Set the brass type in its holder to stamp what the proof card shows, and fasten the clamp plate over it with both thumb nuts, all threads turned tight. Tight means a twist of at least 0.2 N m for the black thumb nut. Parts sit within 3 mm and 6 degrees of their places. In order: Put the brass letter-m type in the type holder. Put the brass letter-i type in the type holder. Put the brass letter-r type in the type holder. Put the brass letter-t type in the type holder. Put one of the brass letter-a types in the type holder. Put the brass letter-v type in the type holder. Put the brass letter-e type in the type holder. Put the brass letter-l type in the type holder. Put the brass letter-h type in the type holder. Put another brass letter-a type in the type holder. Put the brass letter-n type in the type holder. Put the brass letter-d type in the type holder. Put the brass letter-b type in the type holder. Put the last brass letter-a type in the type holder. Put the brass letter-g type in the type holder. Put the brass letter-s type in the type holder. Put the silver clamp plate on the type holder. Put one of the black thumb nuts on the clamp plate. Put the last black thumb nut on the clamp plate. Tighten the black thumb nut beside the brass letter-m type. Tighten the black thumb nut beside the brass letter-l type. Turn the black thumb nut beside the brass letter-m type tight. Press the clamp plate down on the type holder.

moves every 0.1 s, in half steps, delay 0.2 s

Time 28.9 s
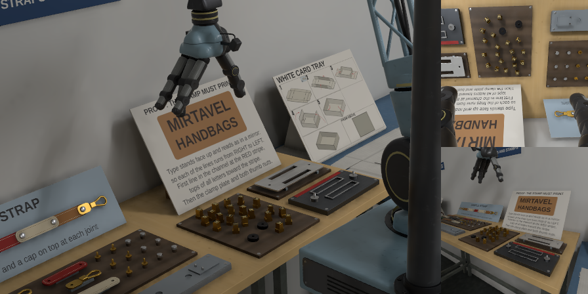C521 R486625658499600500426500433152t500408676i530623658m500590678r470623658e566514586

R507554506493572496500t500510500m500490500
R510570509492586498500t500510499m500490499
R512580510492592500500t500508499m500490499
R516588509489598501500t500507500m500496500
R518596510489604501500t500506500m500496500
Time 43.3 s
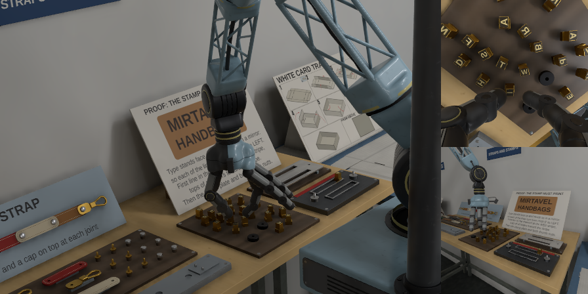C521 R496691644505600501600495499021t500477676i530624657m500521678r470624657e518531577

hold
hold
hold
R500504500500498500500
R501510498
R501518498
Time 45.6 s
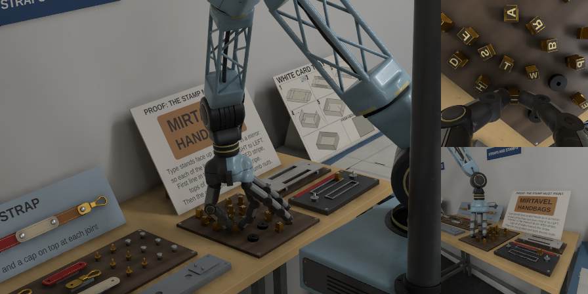C521 R495698643505600500600495501007t500483676i530621660m500513678r470621661e515535581

R500484500i500492506r500492506
R502470501t500511496i500492505r500492505
R504456501i500492505m500483493r500492505
R510456507500502500500i500492505r500492505
R521472519500508500500i500492505r500492505
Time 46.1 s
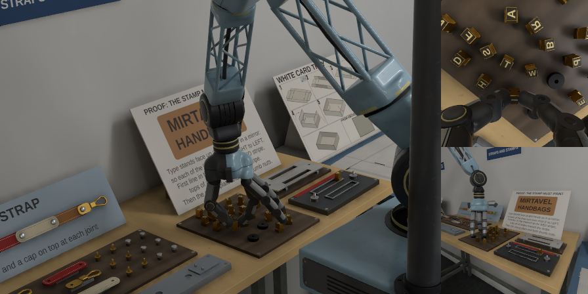C521 R495695643504600500600496501006t500484676i530610668m500513678r470610669e516533579

R540490539500516500500i500492504r500493503
R562498558500522500500
R582500575500528500500i500495502r500497501
R596502590500530500500i500496502r500497501
R607502597501532498500
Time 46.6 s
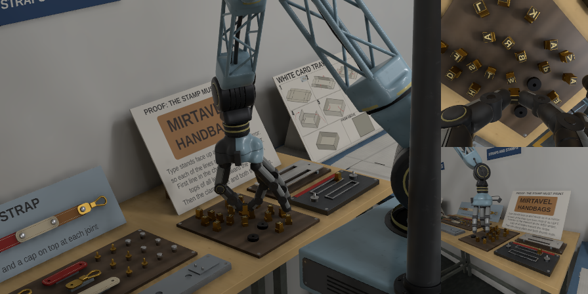C521 R506689653504600499599496488006t500484676i530598675m500514678r470598675e522530584

R610502600501534498500
R610502600500534500500
R612502600500532500500
R610502600500532500500
R605502596502532499500
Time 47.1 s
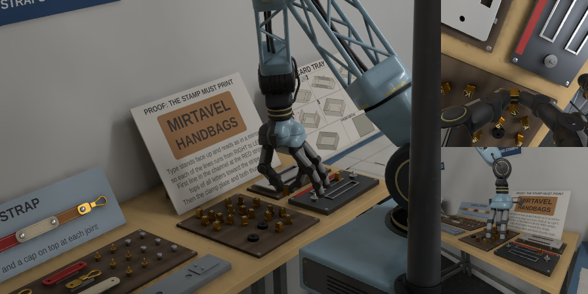C521 R534689679504600498591495459006t500484676i530594677m500514678r470595676e526536605

R595502587502530499500
R581502572502528501500
R559502553502522501500
R538500534501514498500
R520498518501506498500
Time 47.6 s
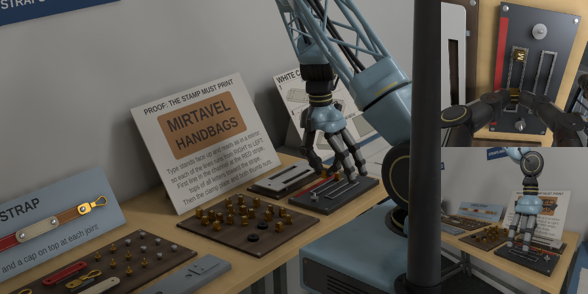C521 R559690702503600497576496435006t500484676i530594677m500514678r470595676e531545623

R508500507
hold
hold
hold
hold
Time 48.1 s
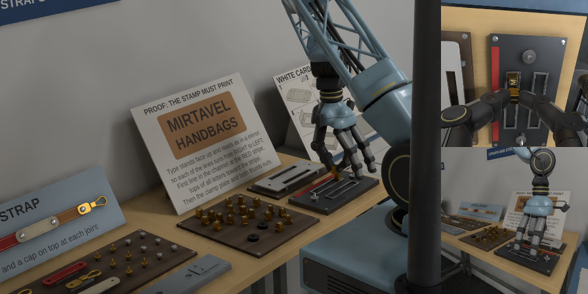C521 R563690706503600496573495432006t500484676i530594677m500514678r470595676e532546625

R500504500500502500500
R498510499
R498520501
R499528502
R500524500
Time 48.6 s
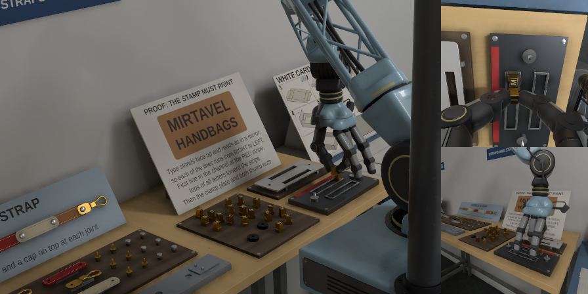C521 R563692706503600496573495432006t500484676i530594677m500514678r470595676e531548626

R500516500
R502508501
R505504504
R503502503
hold
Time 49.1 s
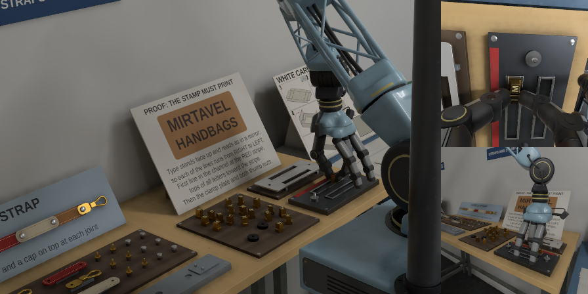C521 R563697706503600496573495432006t500484676i530594677m500514678r470595676e531550628

hold
hold
Rt500508497m500487495
Rt500503499m500496499
Rt500499500m500501500
hold
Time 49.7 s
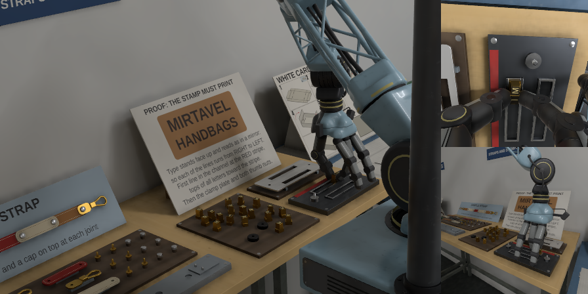C521 R563697706503600497573495432007t500484676i530594677m500514678r470595676e531550629

Rt500499500
Rt500499500m500500499
Rt500497500m500502500
Rt500494500i500510495m500506500r500510495
Rt500495500i500519490r500516491
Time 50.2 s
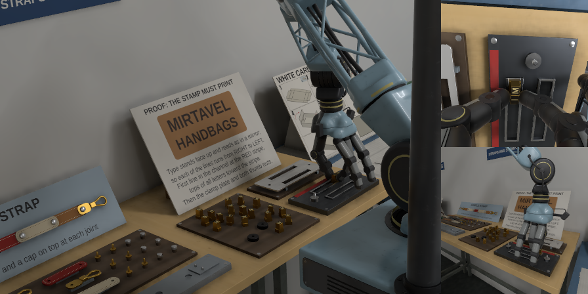C521 R563697706503600497573495432011t500482676i530594677m500516678r470595676e531550629

Rt500497500i500523486m500503500r500517490
R500498500r500515490
R500488500i500511492r500511492
R500478500i500507494r500509494
R497468497500496500500i500505496r500506496
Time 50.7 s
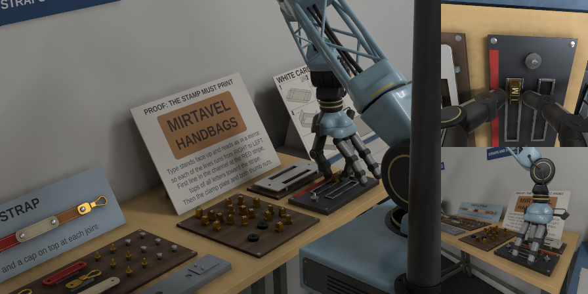C521 R563697706503600496573495432021t500477676i530618663m500521678r470615664e531549628

R490466493500492500500i500503497r500504496
R470474483500480500500
R449488468500464500500r500502498
R422498454500446500500r500505496
R401500439500434500500
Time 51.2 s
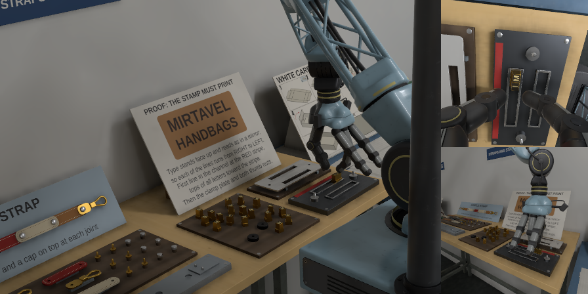C521 R559689704504600497580495440021t500477676i530624657m500521678r470620661e531544621

R384500427500428500500r500503497
R375500423500424500500
R371500422500424500500
R373500422500426500500
R382500427500428500500
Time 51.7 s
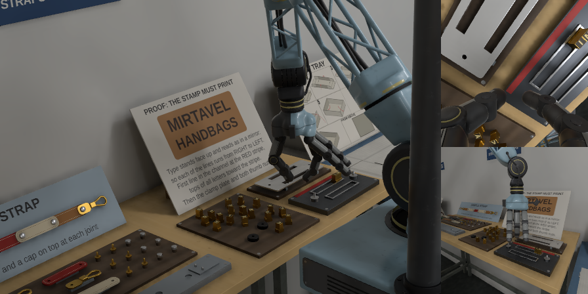C521 R530689686505600501600495500021t500477676i530625657m500521678r470625657e528535605

R396500435499432502500
R419506450498444501500
R441512466499458502500
R466518481499476502500
R486516492499490502500
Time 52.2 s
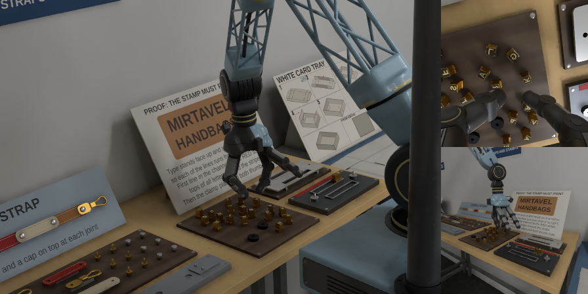C521 R505690670504600503584495554021t500477676i530625657m500521678r470625657e525533596

R498510499
R500504500500500500500
hold
hold
R502504501
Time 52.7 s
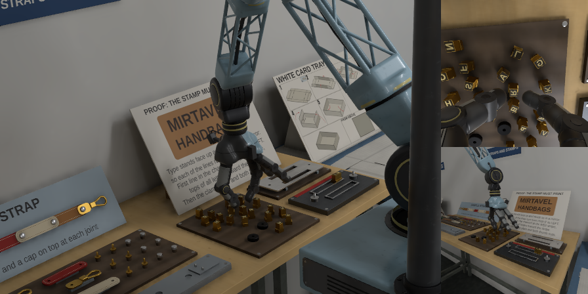C521 R500693667503600504577495563021t500477676i530625657m500521678r470625657e524534597

R502510501
R502518501
R501522498
R501520498
R500512500
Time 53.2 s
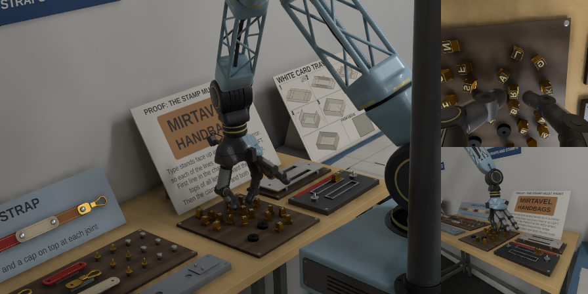C521 R500696667504600504577495563021t500477676i530625657m500521678r470625657e522536599

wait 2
R500500500
hold
Rt500502500m500498500
Rt500505500m500495500
Rt500505500m500495500
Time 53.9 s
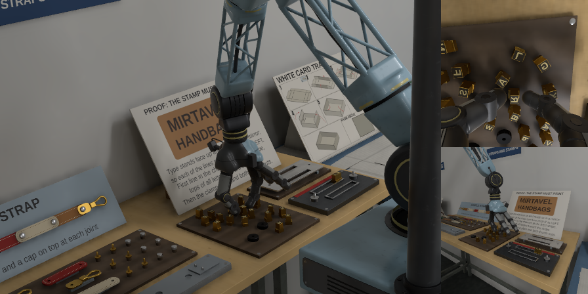C521 R500698667503600504577495563021t500477676i530625657m500521678r470625657e522537599

Rt500505500m500494500
Rt500505500m500494500
Rt500505500m500494500
Rt500503499i500499501m500495498r500499501
Rt500507497i500494505m500489495r500494505
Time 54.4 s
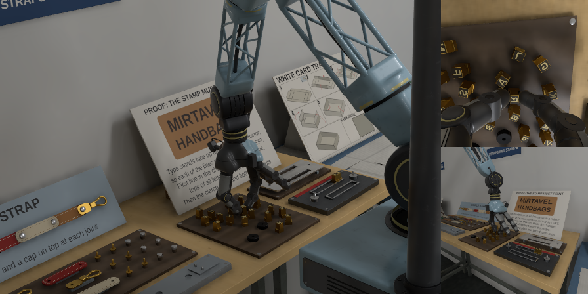C521 R500698667503600504577495563009t500483676i530625657m500515679r470625657e522537599

Rt500511495i500493506m500483491r500493506
Rt500511495i500492506m500483492r500492506
Rt500512495i500492506m500481492r500492506
R502490501i500492506r500492506
R502478501i500492505r500492505
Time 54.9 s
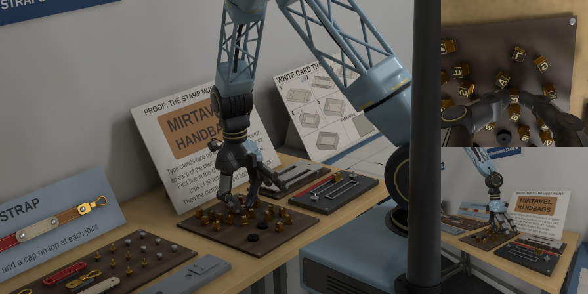C521 R500698667503600504577495563006t500484676i530616664m500513678r470616664e522537599

R500462500i500492505r500492505
R501454502500496500500i500492505r500492505
R514464508498486499500i500492505r500492505
R530480517498474499500i500492504r500492504
R550494530500456500500i500493503r500493503
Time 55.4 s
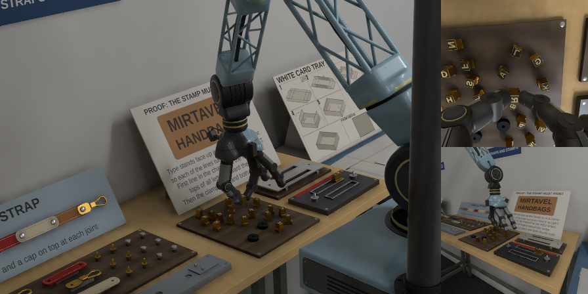C521 R501689668503600504575495566006t500484676i530603672m500513678r470603672e526532596

R566498539500442500500i500495502r500495502
R575500543499438502500i500496502r500496502
R575502543499442502500
R575502541500444500500
R575500541500446500500
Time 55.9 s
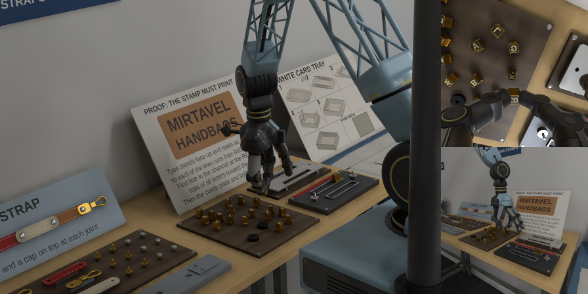C521 R518689678501600505534495594006t500484676i530595676m500513678r470595676e541529606

R575500543500446500500
R574500545500446500500
R575502543500446500500
R575502543500446500500
R575502543502444501500
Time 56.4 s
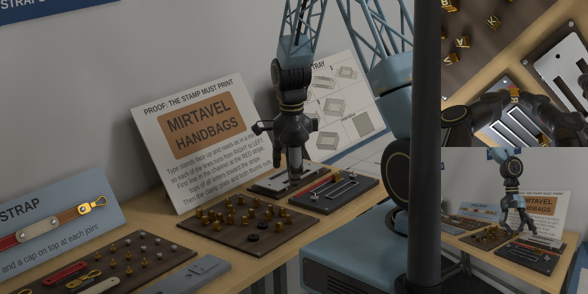C521 R538689690499600505484495599006t500484676i530594677m500513678r470594676e557529617

R573500543502444501500
R571500542500440500500
R566502539500444500500
R548502529500458500500
R529500515500476500500
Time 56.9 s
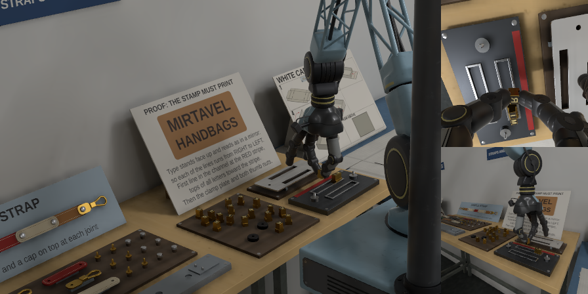C521 R557690701496600504436494577006t500484676i530594677m500513678r470594677e575532626

R511498505500490500500
hold
R500500500
R500500500500500500500
hold
hold
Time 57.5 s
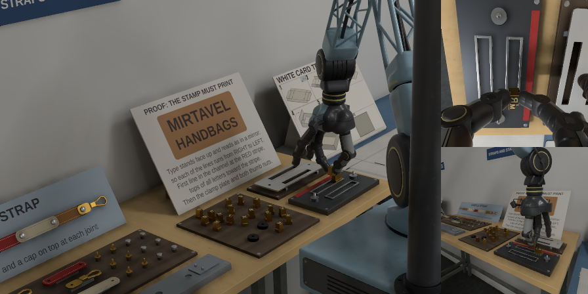C521 R561690703496600504428494569006t500484676i530594677m500513678r470594677e579533628

R499506498500502500500
R499512498500504500500
R499522498
R501528498500502500500
R500526500
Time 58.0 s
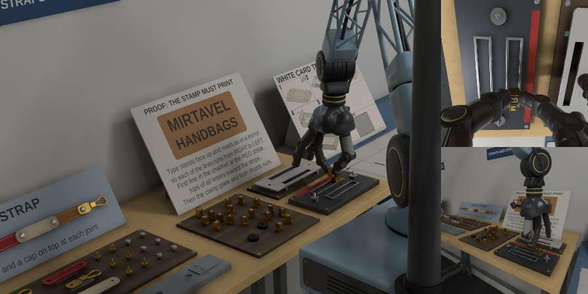C521 R561692703496600504429494570006t500484676i530594677m500513678r470594677e579534629

R500516500
R502508501
R503504503
R503502503
hold
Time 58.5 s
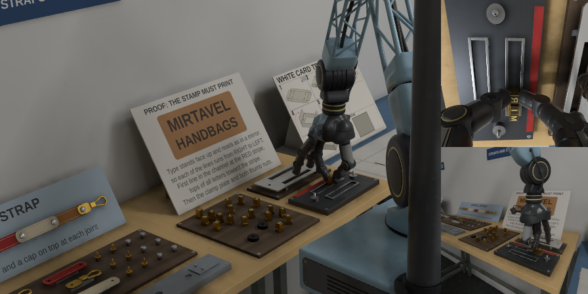C521 R561697703496600503429494570006t500484676i530594677m500513678r470594677e578536632

hold
Rt500509497m500486494
Rt500503499m500495498
Rt500499500m500501500
hold
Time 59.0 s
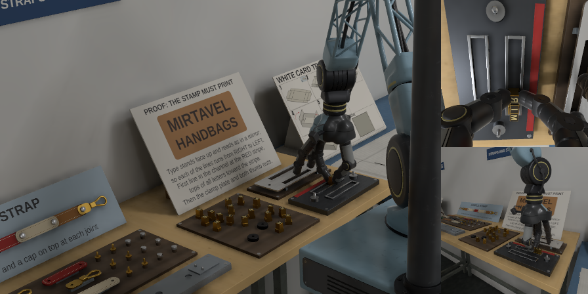C521 R561697703495600504429494570007t500483676i530594677m500514678r470594677e579536632

Rt500499500
Rm500501500
Rt500497500m500503500
Rt500493499i500510495m500507499r500510495
Rt500494500i500517491m500505500r500517491
Rt500497500i500517490m500503500r500517490
